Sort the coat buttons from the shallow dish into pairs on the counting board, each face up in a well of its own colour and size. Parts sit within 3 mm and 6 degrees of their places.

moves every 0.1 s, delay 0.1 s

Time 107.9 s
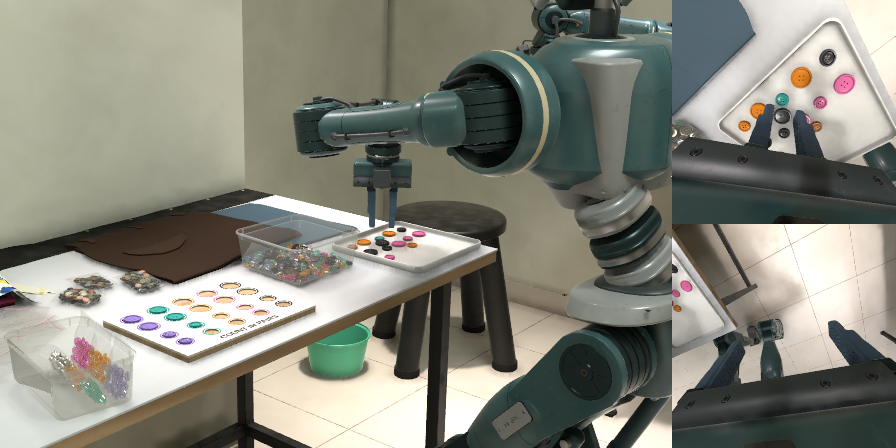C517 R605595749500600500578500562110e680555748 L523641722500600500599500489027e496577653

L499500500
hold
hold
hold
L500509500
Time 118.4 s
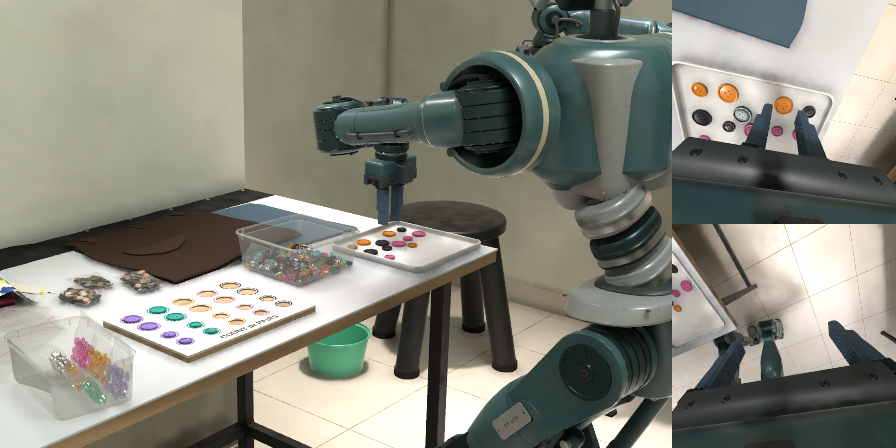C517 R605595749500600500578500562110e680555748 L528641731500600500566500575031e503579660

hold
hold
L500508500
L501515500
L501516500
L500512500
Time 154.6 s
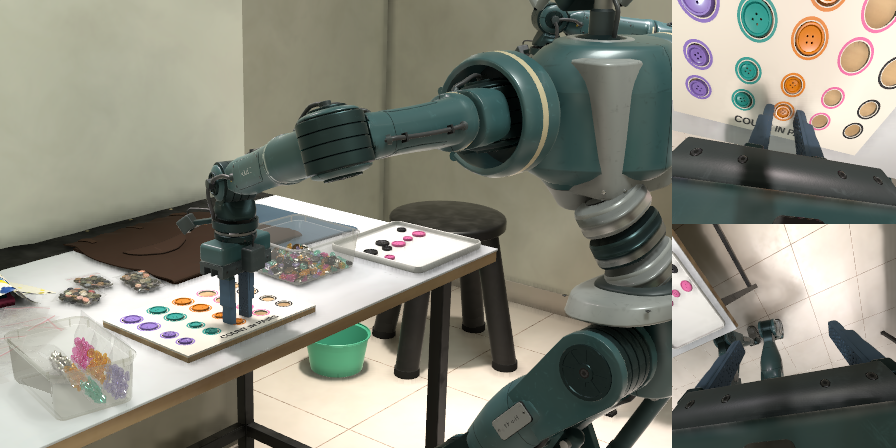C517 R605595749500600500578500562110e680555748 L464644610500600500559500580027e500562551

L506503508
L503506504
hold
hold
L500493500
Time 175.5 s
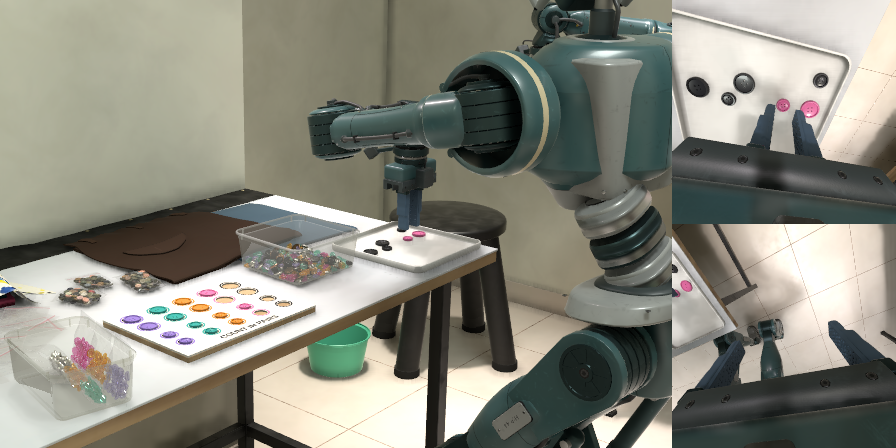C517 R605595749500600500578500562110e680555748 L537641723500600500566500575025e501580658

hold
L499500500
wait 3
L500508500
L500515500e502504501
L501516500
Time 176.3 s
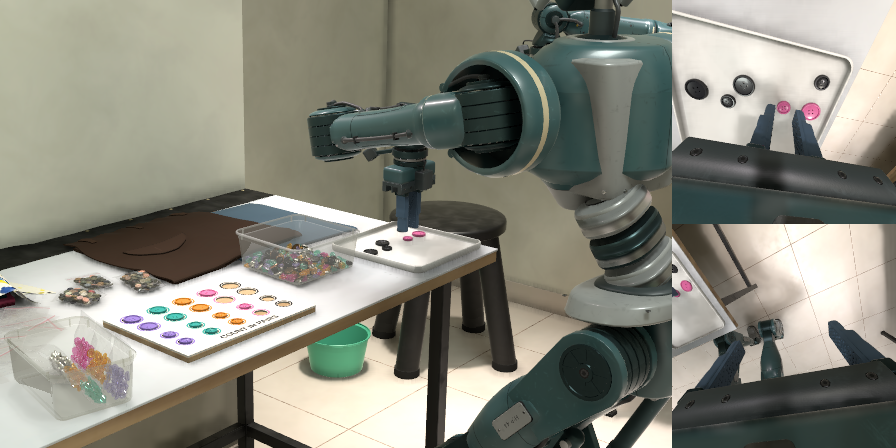C517 R605595749500600500578500562110e680555748 L537645723500600500566500576025e501581658

L500510500
L500506500
hold
hold
L500500500500500500496
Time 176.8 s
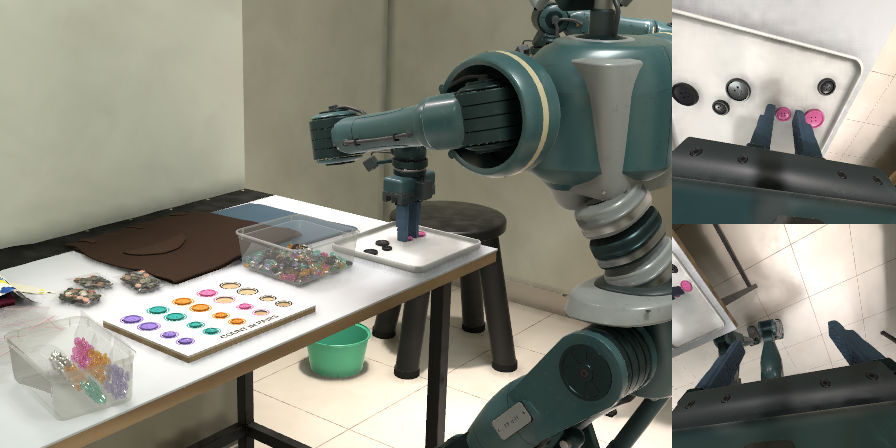C517 R605595749500600500578500562110e680555748 L537647723500600500566500575025e502582658

hold
L500500500500500500496
hold
L500500500500500500496
hold
L500500500500500500496
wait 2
L500492499
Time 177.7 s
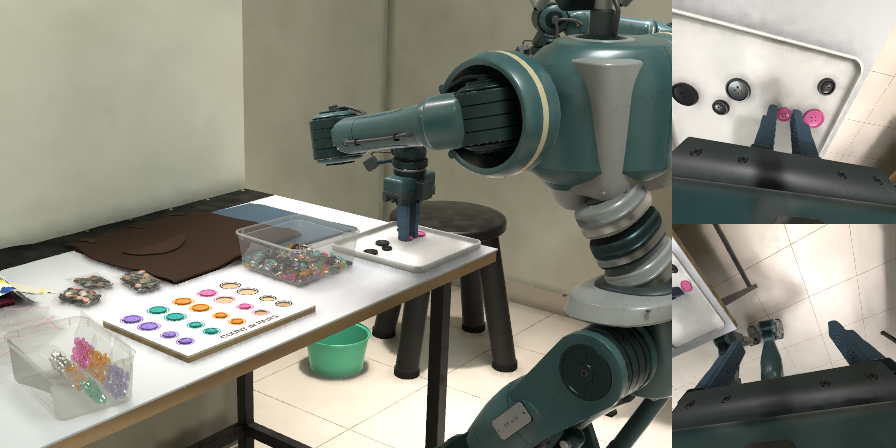C517 R605595749500600500578500562110e680555748 L537647723500600500566500575019e502582658

L499483497
L497477486
L495477472
L492484458
L491493449e473495463
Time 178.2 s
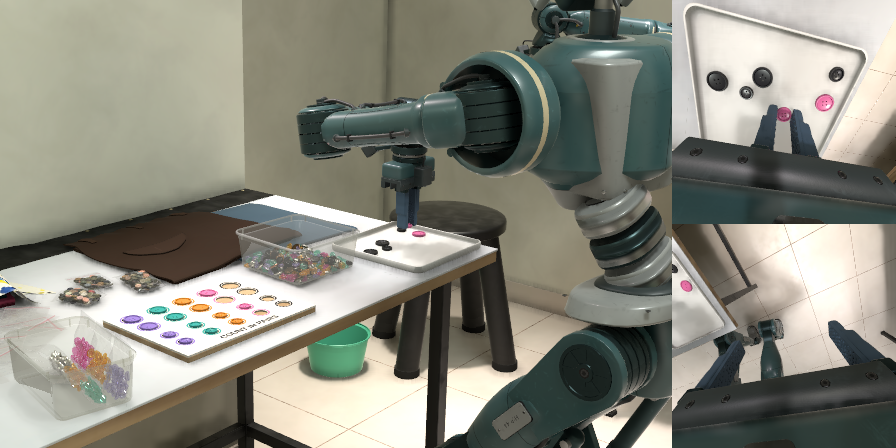C517 R605595749500600500578500562110e680555748 L535638712500600501566500575019e494578650

L490498445e474496458
L490499444
L489500444
L487501444
L483501446
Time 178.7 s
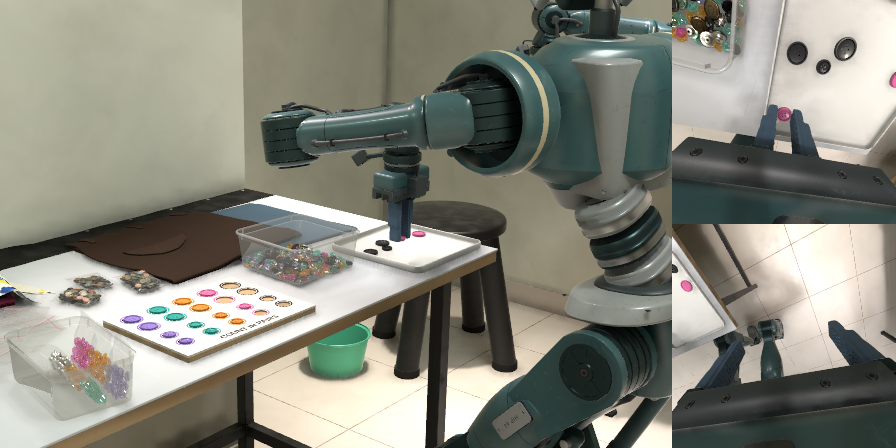C517 R605595749500600500578500562110e680555748 L528637680500600501566499575019e482577625

L479501448
L473501451
L469501453e499486437
L467500454e505486435
L466500456e511486436
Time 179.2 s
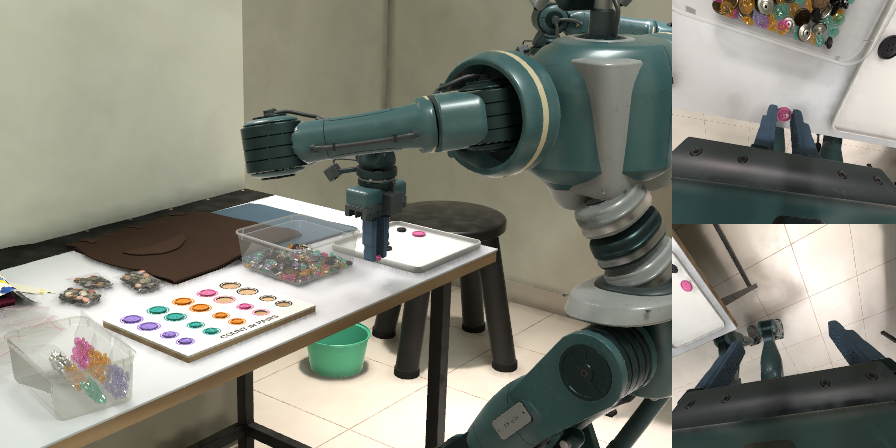C517 R605595749500600500578500562110e680555748 L515637657500600501566500575019e480572591

L465500456
L465500457
L463500459
L459500461
L456501465
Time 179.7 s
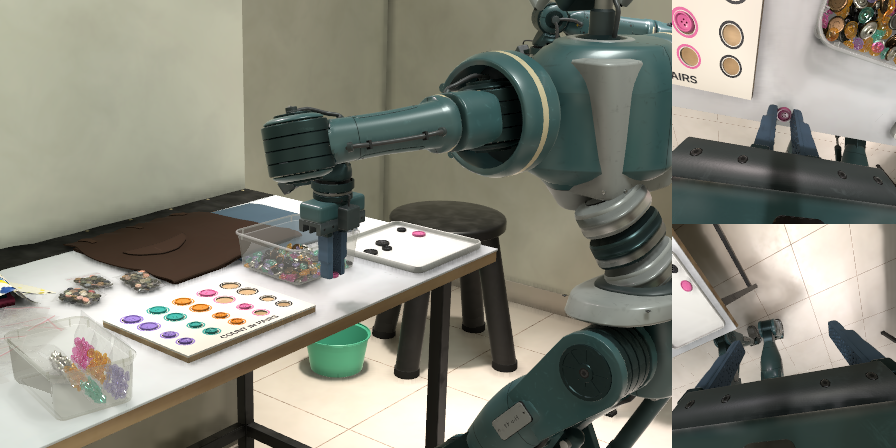C517 R605595749500600500578500562110e680555748 L493637633500600500566500575019e491566562

L455502469
L456504474
L460506478500501501500
L469506484
L480505489
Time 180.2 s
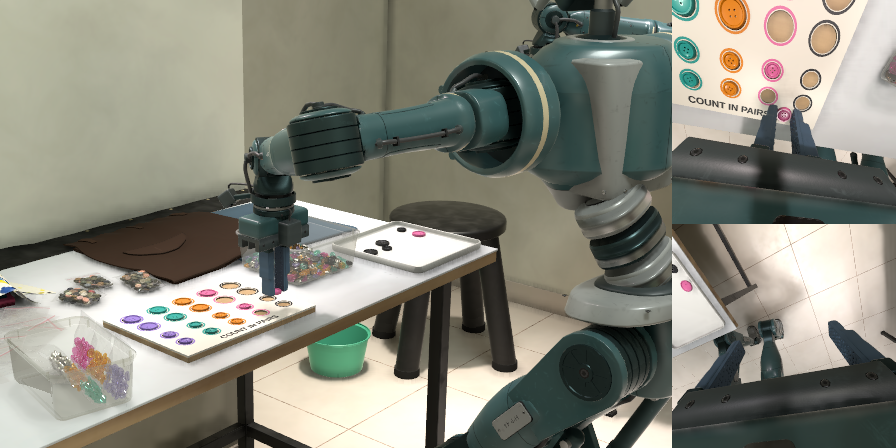C517 R605595749500600500578500562110e680555748 L474639622500600500566500575019e498563553

L490502494
hold
L500500500
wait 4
L501500501
hold
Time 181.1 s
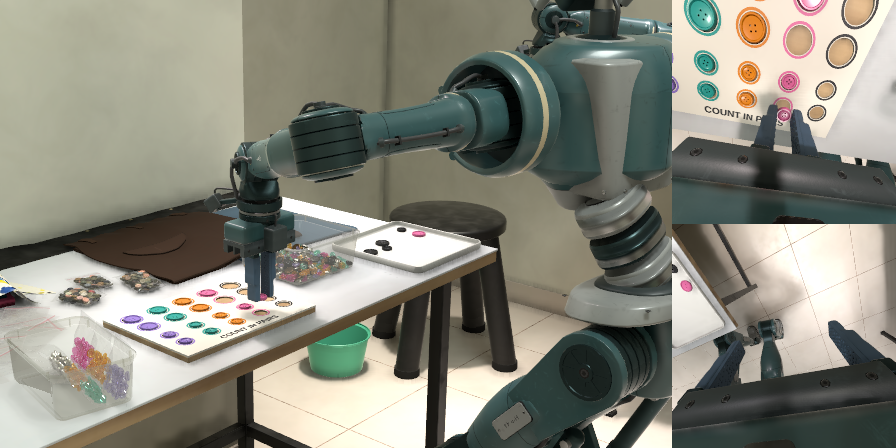C517 R605595749500600500578500562110e680555748 L472640620500600500566500575019e498563553

hold
hold
L499508499
L499515498
L499515498
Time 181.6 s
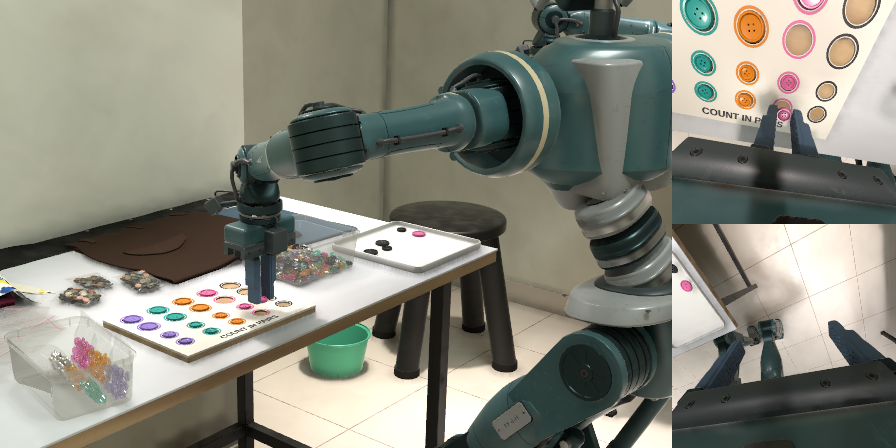C517 R605595749500600500578500562110e680555748 L472643620500600500566500575019e497563554

L500511499500500500510
L500506500500500500508
hold
hold
hold
hold
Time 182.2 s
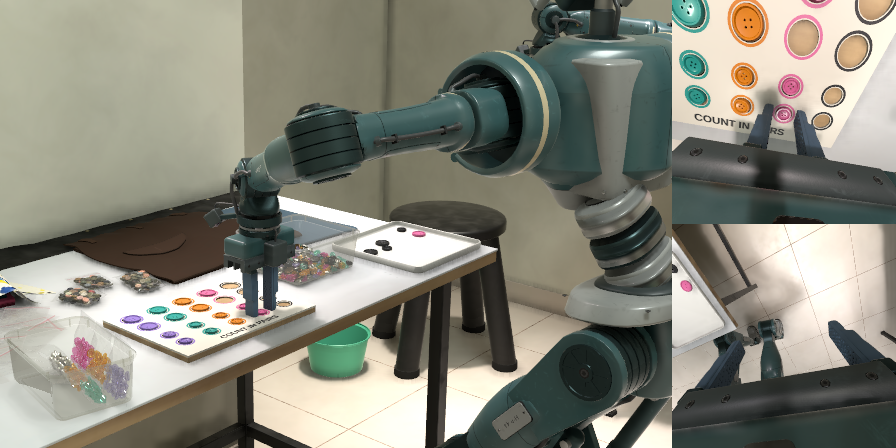C517 R605595749500600500578500562110e680555748 L472646620500600500566500575029e497564554

hold
hold
hold
L500493500
L503485501
L512479507
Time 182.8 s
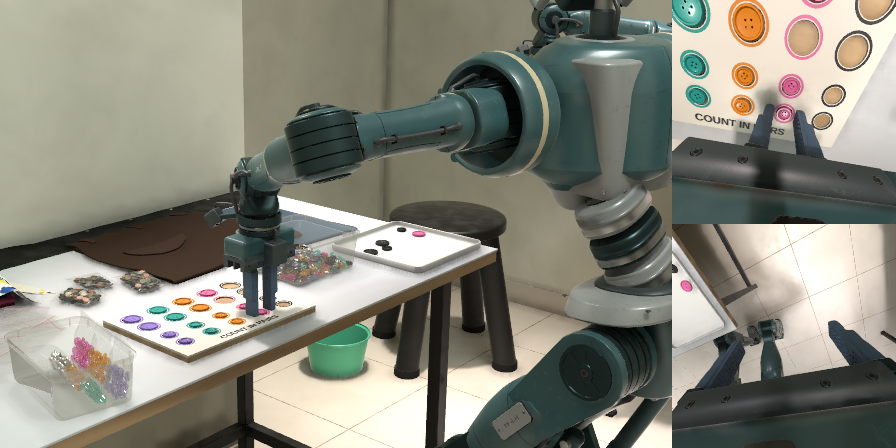C517 R605595749500600500578500562110e680555748 L472644620500600500566500575027e498563554

L523479513500500500508
L534486519
L541495524
L544499528
L543500530
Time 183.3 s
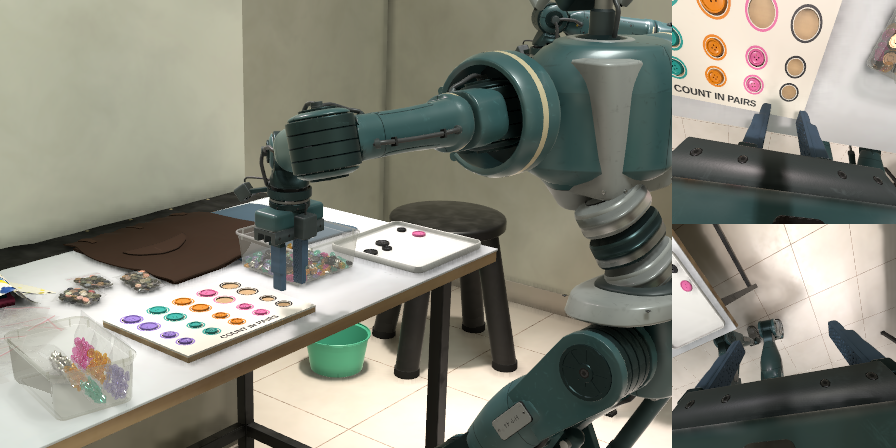C517 R605595749500600500578500562110e680555748 L487637629499600500566500575035e494564558

L541501533e477511534
L538501536e475510543
L535500539
L534500540
L533500541
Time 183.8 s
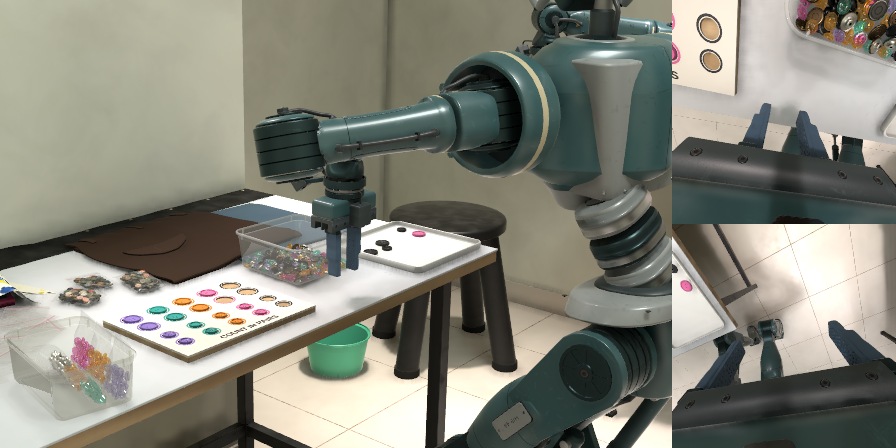C517 R605595749500600500578500562110e679555748 L510637650499600500566500575035e482570581

L532500542
L531500543
L529500543e499507562
L525500545
L519500548
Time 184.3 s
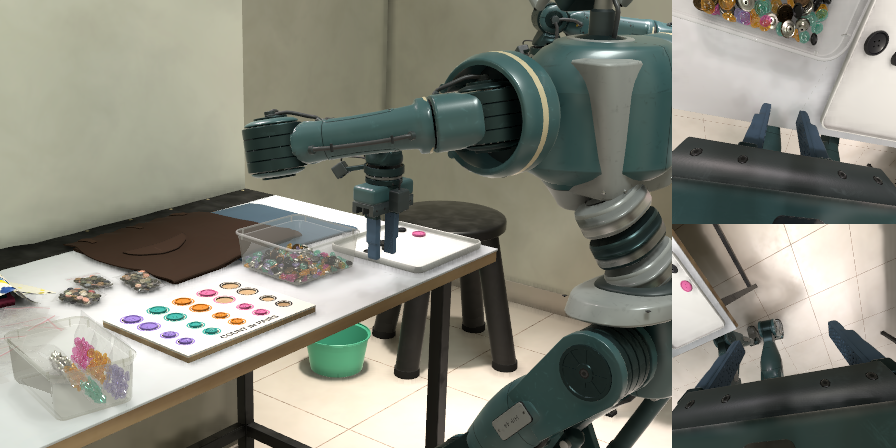C517 R605595749500600500578500562110e679555748 L524637671499600500566500575035e479576614

L511500551
L503500552500500500500
L497502552
L493506551
L492508547
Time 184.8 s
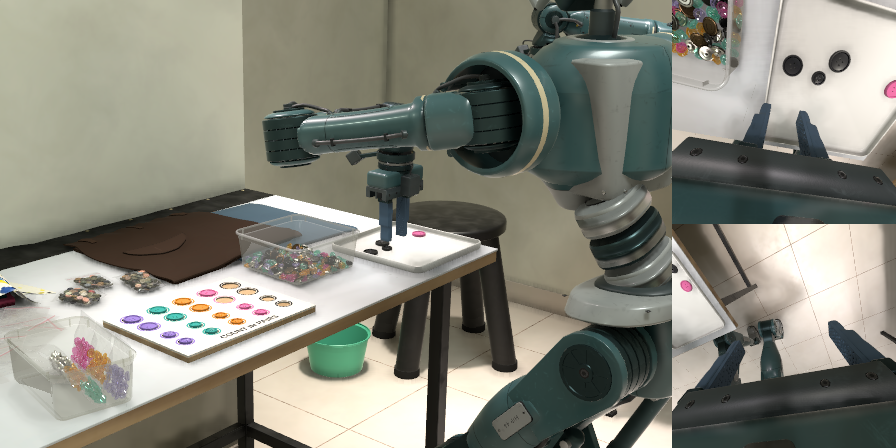C517 R605595749500600500578500562110e679555748 L527638698500600499566501575035e487578638

L492508542e515500528
L494506532
L495504522
L497503511
hold
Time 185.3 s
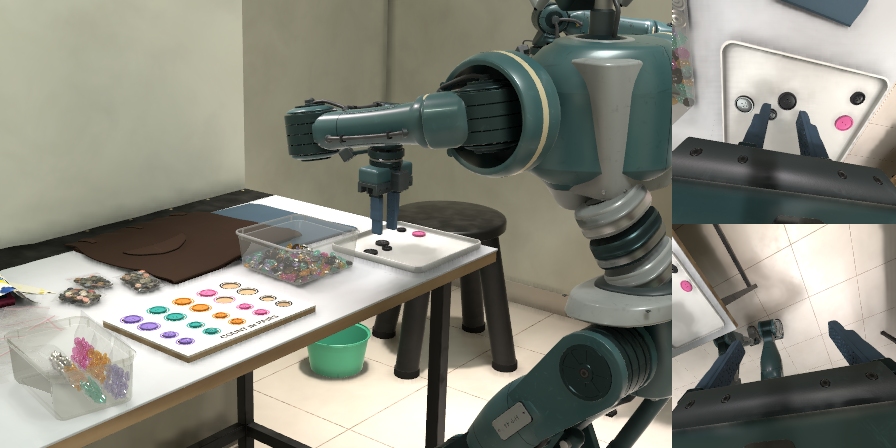C517 R605595749500600500578500562110e680555748 L524641715500600499566501575035e493578648

L500500500
hold
hold
hold
L499500500
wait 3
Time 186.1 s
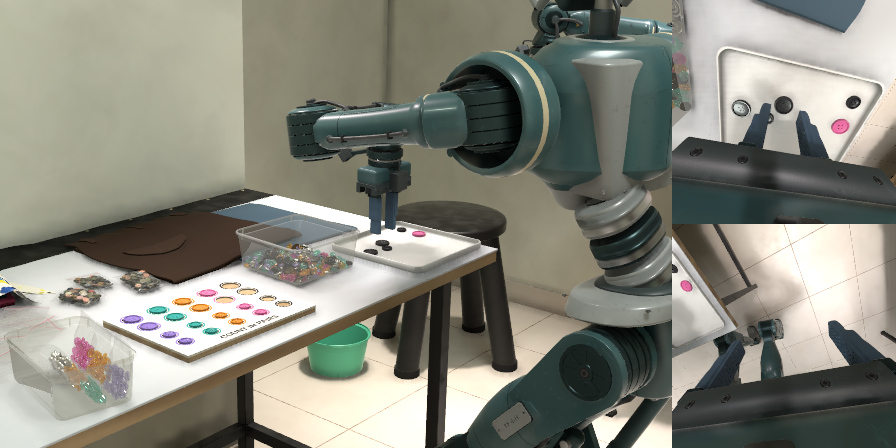C517 R605595749500600500578500562110e680555748 L524641715500600500566500575035e493578648

L500508500
L500515500
L500515500
L500511500
hold
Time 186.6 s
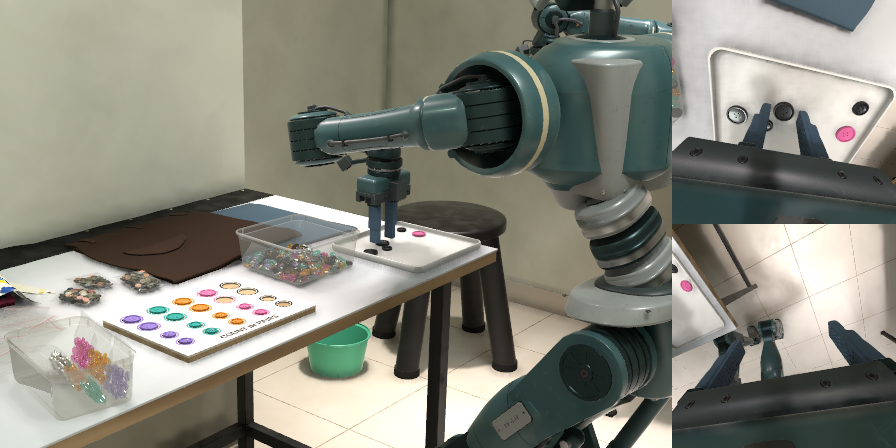C517 R605595749500600500578500562110e680555748 L524646715500600500566500575035e493581648

hold
L500500500
L500500500500500500496
hold
L500500500500500500496
hold
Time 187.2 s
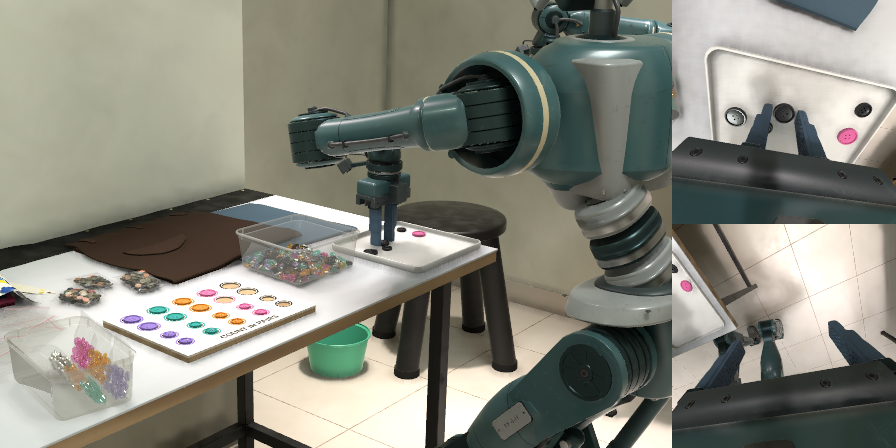C517 R605595749500600500578500562110e680555748 L524647715500600500566501575028e493582648

L500500500500500500496
hold
L500500500500500500496
hold
L500500500500500500505
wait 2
L500492499
L501484497
L502478486
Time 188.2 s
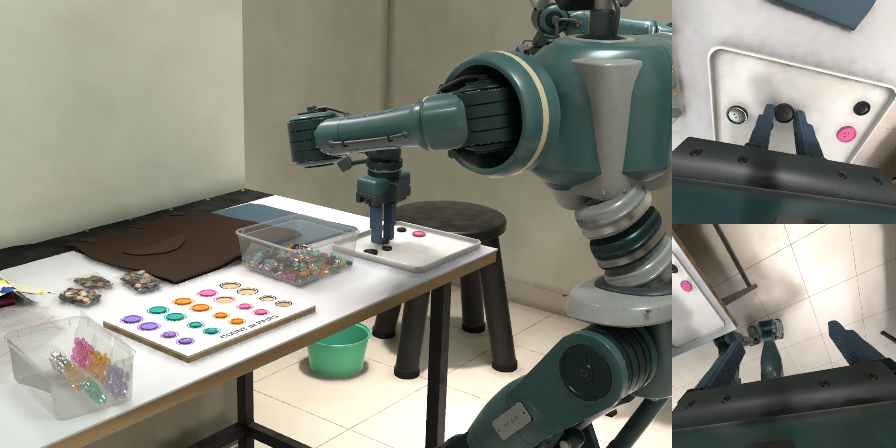C517 R605595749500600500578500562110e680555748 L524644715499600500566500575027e493580647

L504477473
L506484459e482490472
L507492451
L507498446
L505500445
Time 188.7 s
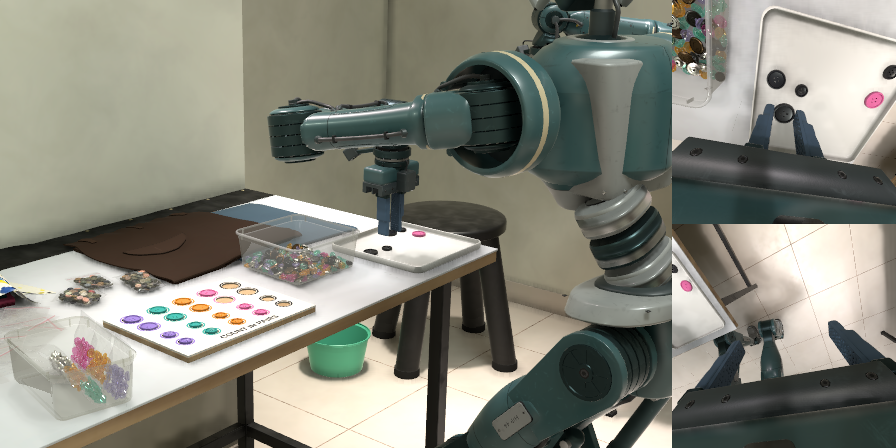C517 R605595749500600500578500562110e680555748 L528637691499600501566500575027e484577632

L499501445
L492501446
L483501449
L475501451
L470500454e500487437
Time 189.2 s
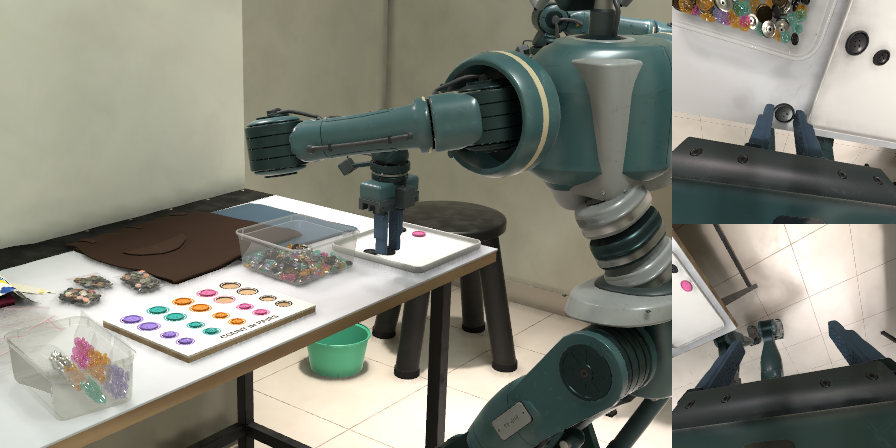C517 R605595749500600500578500562110e680555748 L521637666500600500566500575027e479575604

L468500456
L466500457
L466500457
L465500459
L463500461
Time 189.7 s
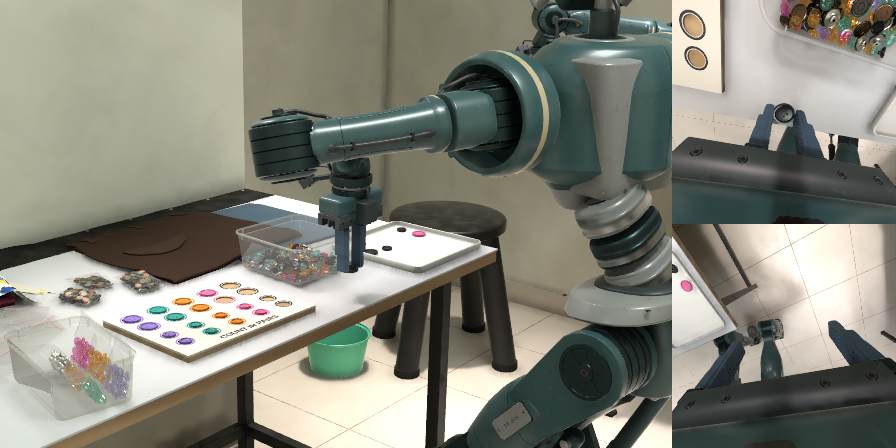C517 R605595749500600500578500562110e680555748 L504637643500600500566500575027e486568571

L457500468
L452500478500500500500
L449500493
L449500507
L451501521
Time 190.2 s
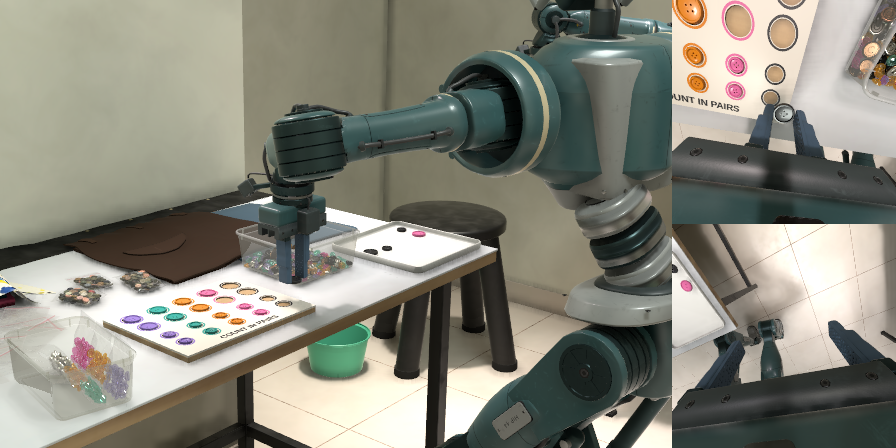C517 R605595749500600500578500562110e680555748 L476637635501600500566500575027e491566562

L454501529
L460503531e482506535
L466506529e485505534
L475506523e489504528
L483505515e494502517
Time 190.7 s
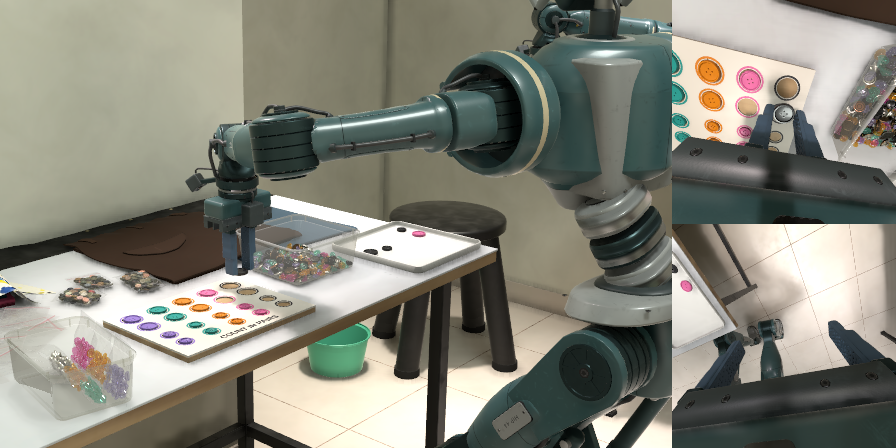C517 R605595749500600500578500562110e680555748 L458639649500600499566500575027e483569579

L491502508
hold
hold
hold
hold
L500509499
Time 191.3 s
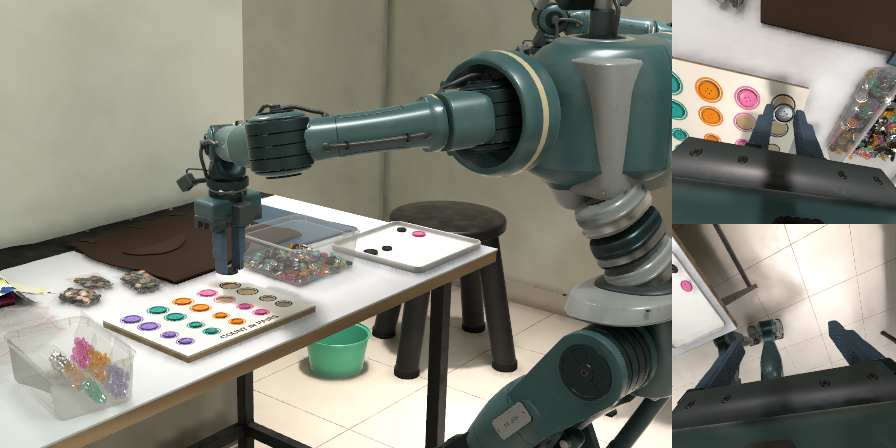C517 R605595749500600500578500562110e680555748 L457639650500600500566500575027e482569582

L500516498
L500517499
L500512500500500500510
L500506500500500500508
hold
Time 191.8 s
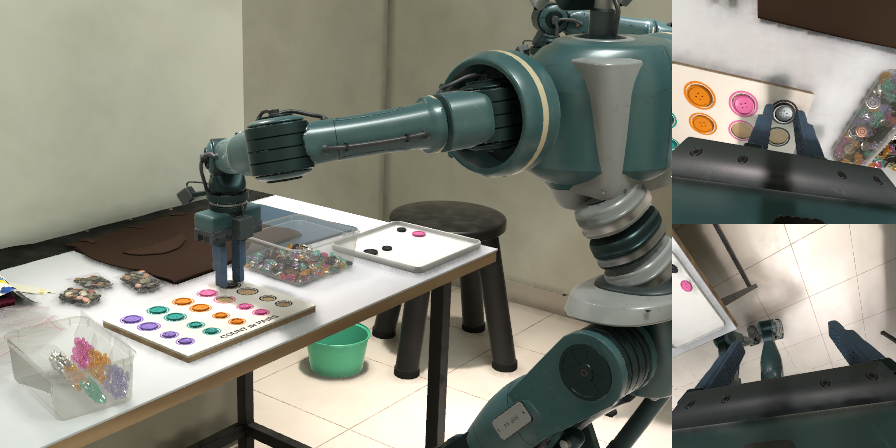C517 R605595749500600500578500562110e680555748 L456646650500600500566500575036e482571583

hold
hold
hold
L500493499
L502484498500499500500
L511478491500496500500
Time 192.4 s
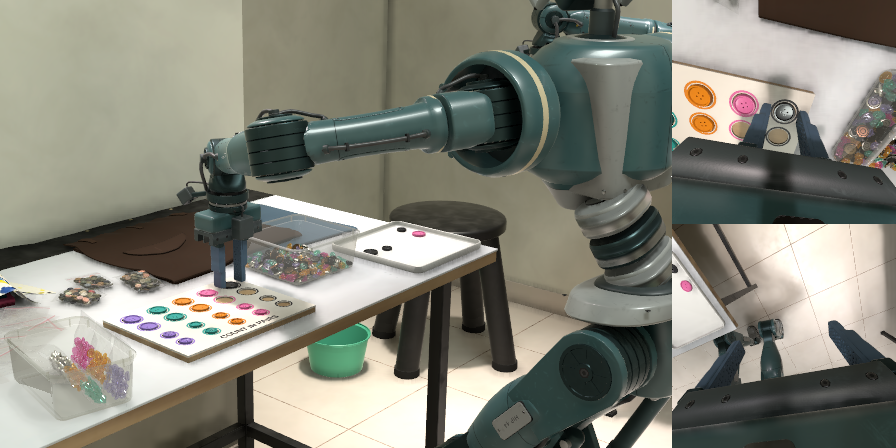C517 R605595749500600500578500562110e680555748 L457643650500600500566500575035e482570581

L522479483500493500500
L532487474500490500500
L539495469500488500500
L544499469500488499500
L547500474500488499500
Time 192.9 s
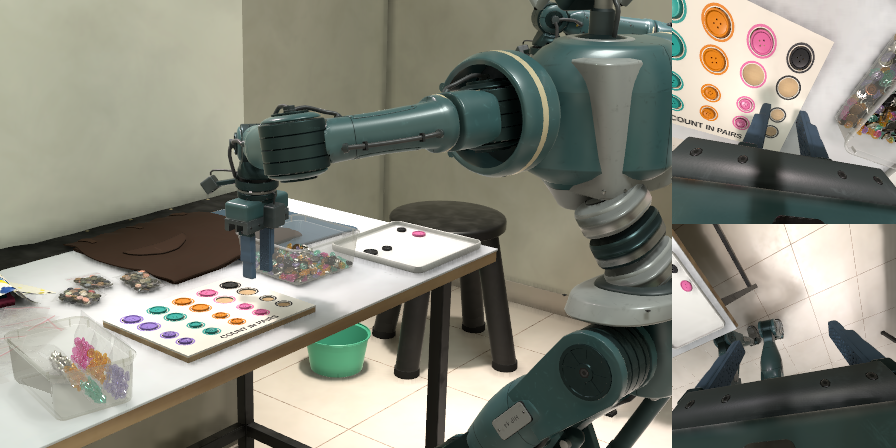C517 R605595749500600500578500562110e680555748 L474637637499600500551500586035e489566565

L550501486500487499500
L552501499500487500500
L550500515499487500500
L545500527499488499500
L540500536500488499500e476511545
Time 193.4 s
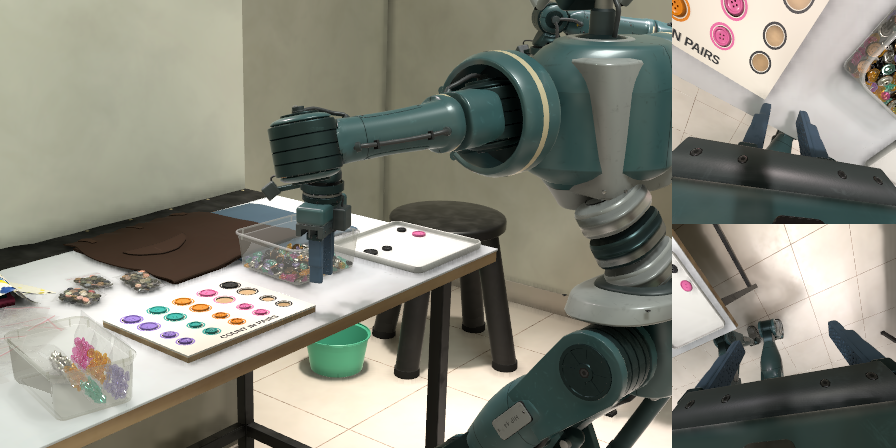C517 R605595749500600500578500562110e680555748 L500637639499600500531501595035e488568567

L536500540500487499500e476509554
L534499543500487500500e479512560
L533500543500487500500e485515562
L533501543500487499500e491513564
L531500544500487499500
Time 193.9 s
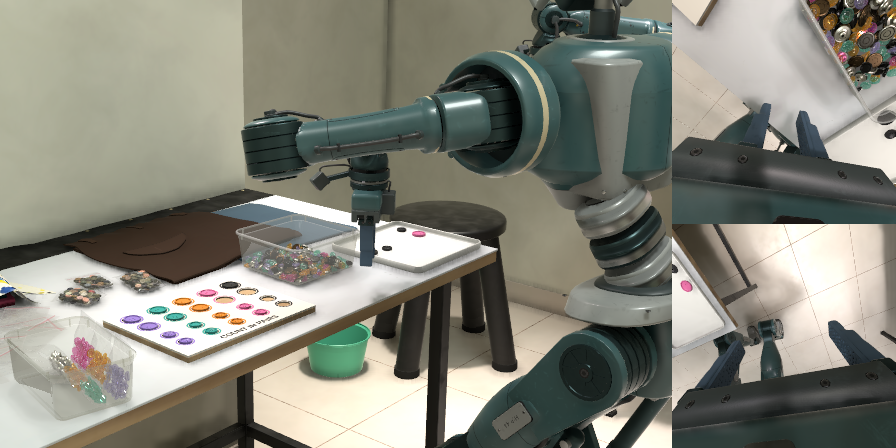C517 R605595749500600500578500562110e679555748 L518637661500600499508501600035e479574598

L528500547500487500500
L522500549501487500500
L509503551501487500500
L496505551501488500500
L485507546500488500500
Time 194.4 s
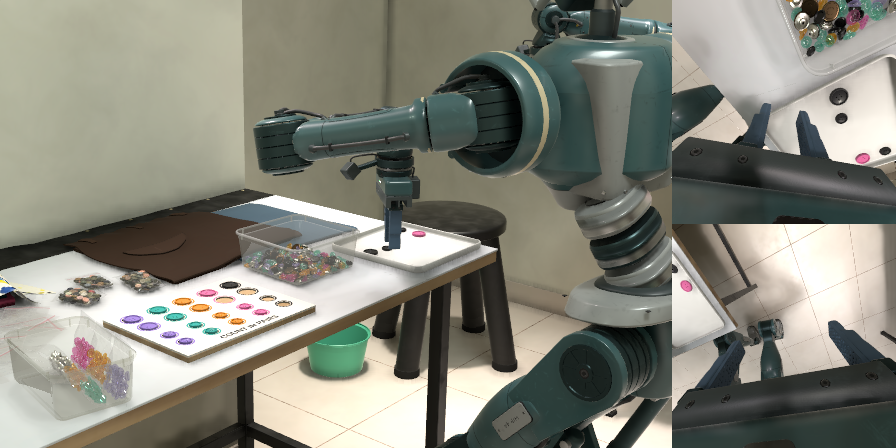C517 R605595749500600500578500562110e679555748 L525638690500600499482501598035e483579627

L479508539501488500500e507500520
L481507528501490500500
L485504518501493500500
L492502509501496500500
hold
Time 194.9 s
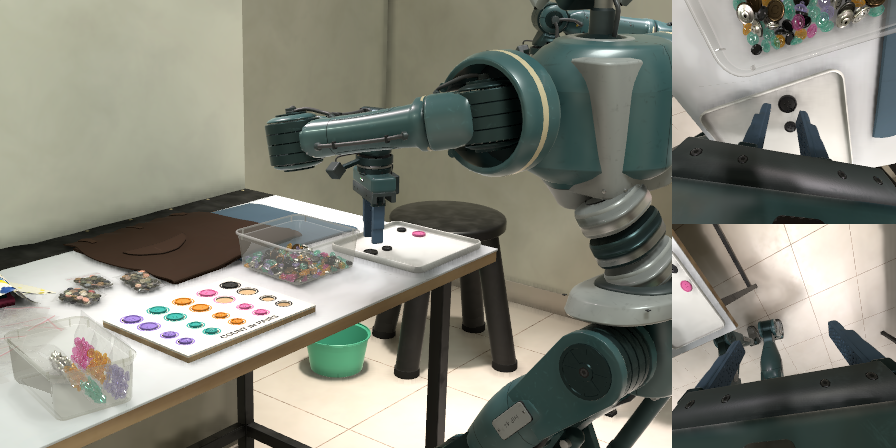C517 R605595749500600500578500562110e680555748 L518641701500600500469500595035e485579634

hold
hold
L499508500
L499516501
L500517500
L500511500
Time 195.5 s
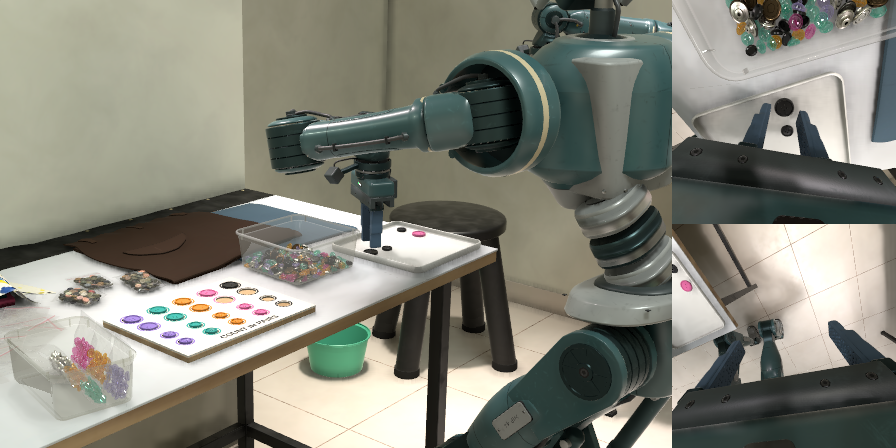C517 R605595749500600500578500562110e680555748 L518645701500600500469500595035e486582634

L500506500
hold
hold
L500499500500500500496
hold
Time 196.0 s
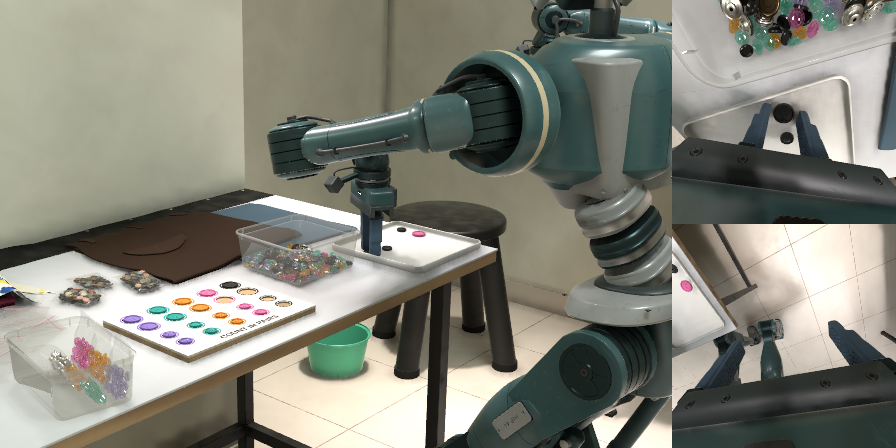C517 R605595749500600500578500562110e680555748 L518647701500600500469500595033e486582634

L500500500500500500496
hold
L500500500500500500496
hold
L500500500500500500496
hold
L500500500500500500505
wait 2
L500492499
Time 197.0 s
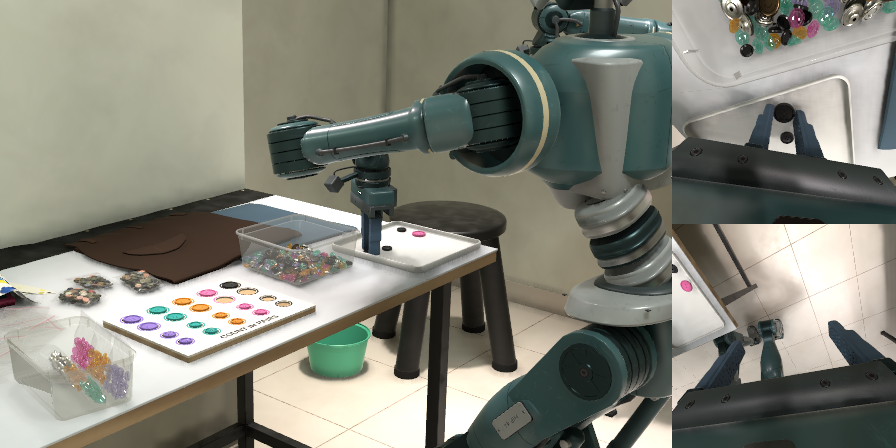C517 R605595749500600500578500562110e680555748 L518647701500600500469500595027e486582634

L502484497500501500500
L508478489500504500500
L516477478500508500500
L521483465500511500500e492490483
L520492454499513500500
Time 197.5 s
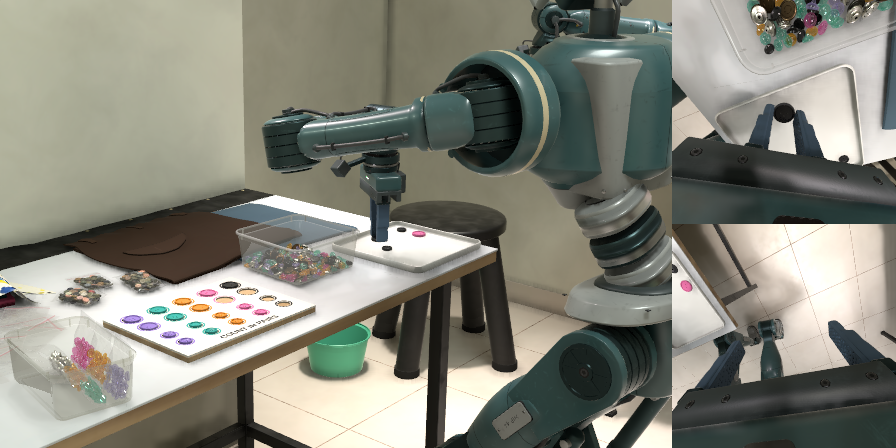C517 R605595749500600500578500562110e680555748 L524637692500600501479499598027e483578629

L510498449499513500500
L498500447499514500500
L485501448499514499500
L476501451499514499500
L470501454499514500500
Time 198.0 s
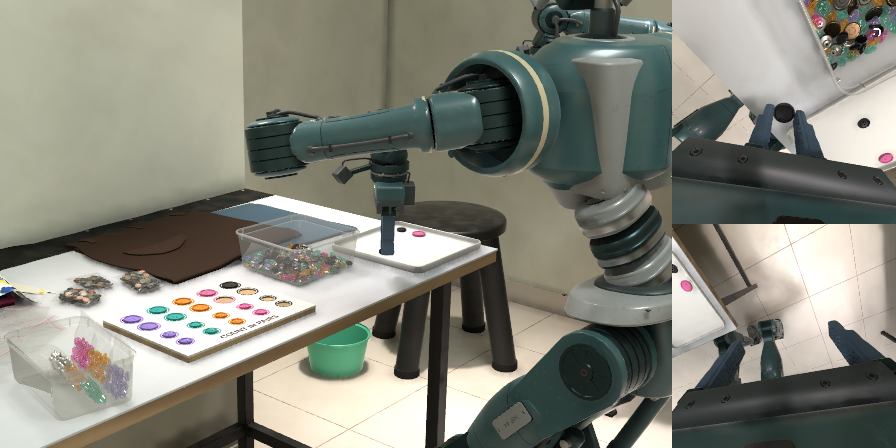C517 R605595749500600500578500562110e680555748 L519637663500600500507500600027e479575603

L467500456500514500500
L466500457500513500500
L465500457500513500500
L464500458500514501500
L462500461500514501500
